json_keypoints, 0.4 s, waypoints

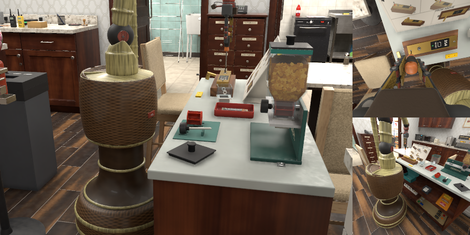R 416 434 1008, 0 0 -100, 13 -99 0, 31. Base. Camera 1109 -1416 1241, -45 83 -33, 88 48 0
{"arm": {"points": [415.5, 433.6, 1128.3, 412.2, 458.8, 1008.3, 418.8, 408.5, 1008.3]}, "base": [0.0, 0.0, 0.000]}

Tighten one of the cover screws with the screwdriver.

{"arm": {"points": [417.2, 433.0, 1128.4, 408.5, 438.0, 1008.4, 426.0, 428.2, 1008.4]}}
